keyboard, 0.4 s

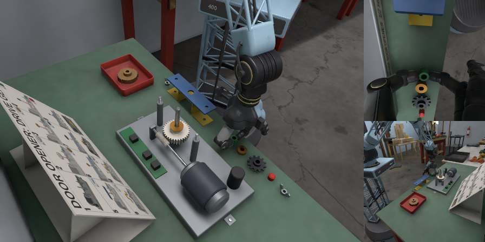R 203 666 515, 1 100 0, 79 0 61, 17, tips 0 -22 157, 30 107 170, 0 18 160, -30 108 170. Camera 676, 5 75 66, 100 -7 0

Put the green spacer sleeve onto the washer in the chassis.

> a5 r17 x15 index 0 -6 3 ring 0 -5 3
